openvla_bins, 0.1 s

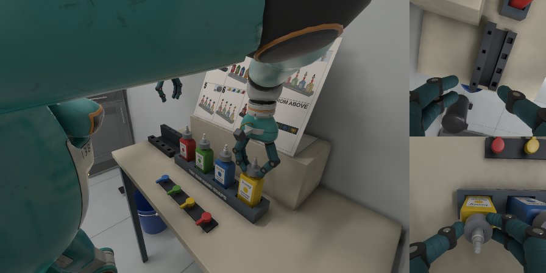R 125 81 486, 0 90 44, -71 -31 63, 28, tips 0 -24 145, 12 18 146, -12 23 147. L -151 -171 815, 1 90 44, -59 36 -72, 50, tips 0 34 145, 12 -33 146, -12 -33 147. Base. Camera 427, 0 -90 -44

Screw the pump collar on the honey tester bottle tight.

128 128 128 128 128 128 67 128 127 128 128 129 128 128 129 128 128 128 128 128 128 128 102 128 128 128 128 128 128 128 128 128 128 128 128
